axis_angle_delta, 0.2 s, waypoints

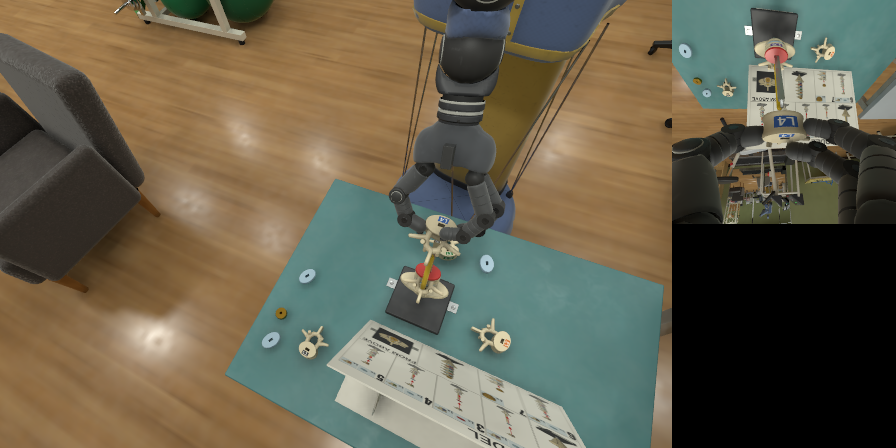R 650 146 343, 53 23 -82, -22 97 13, 31, tips 0 -32 160, 15 31 160, -15 13 157. Base. Camera 927 216 871, -34 -36 -87, -57 81 -11

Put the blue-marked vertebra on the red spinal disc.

position: 0.1 0.1 -0.7; rotation: 0.31 -0.90 0.29 5.2; gripper: 1.7; thumb: 0.0 1.0 -0.4; index: 0.0 -1.4 -0.7; middle: 0.0 0.1 0.2
base: 0.0 0.0 0.0
